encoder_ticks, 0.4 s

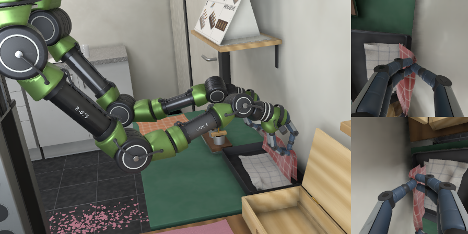R joints -12 29 77 -18 -40 -161, 790 -109 145, 46 0 -89, -89 1 -46, 0, tips 0 6 142, 12 20 146, -12 20 146. L joints -13 26 79 -20 -40 -158, 776 97 136, 46 0 -89, 89 1 46, 0, tips 0 11 143, 12 -2 144, -12 0 146. Torso joints 627. Base. Camera 308 -1084 695, 12 92 -37, 98 -17 -10
1913,2373,2923,1841,1598,215,0,0,6,142,12,20,146,-12,20,146,1896,2348,2945,1816,1595,247,0,0,11,143,12,-2,144,-12,0,146,627,0,0,2048

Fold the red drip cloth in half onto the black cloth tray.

1911,2346,2926,1823,1633,238,0,0,13,138,12,12,143,-12,12,143,1894,2337,2920,1790,1636,277,1,0,2,139,12,2,142,-12,10,141,627,0,0,2048
